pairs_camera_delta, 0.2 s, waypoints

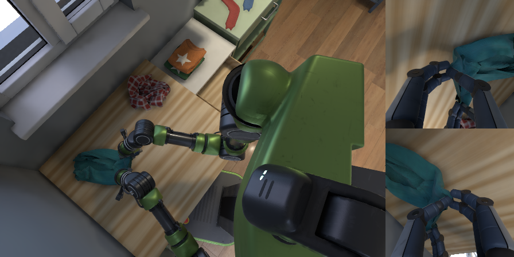R -276 114 1068, -16 31 94, 86 -42 29, 0, tips 0 -4 140, 12 10 145, -12 5 143. L -278 224 1036, -16 25 96, -91 -41 -4, 0, tips 0 2 141, 12 -8 145, -12 -3 143. Base. Camera 1918, 3 -28 -96

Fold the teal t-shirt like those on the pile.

R: position x=-4 y=+0 z=-3 rotation rx=-0.1 ry=+0.0 rz=+0.1 thumb thumb_x=+0 thumb_y=+14 thumb_z=-8 index index_x=+0 index_y=-16 index_z=-7 middle middle_x=+0 middle_y=-11 middle_z=-5 | L: position x=-4 y=-1 z=-3 rotation rx=+0.0 ry=-0.3 rz=-0.1 thumb thumb_x=+0 thumb_y=-13 thumb_z=-8 index index_x=+0 index_y=+16 index_z=-8 middle middle_x=+0 middle_y=+11 middle_z=-6
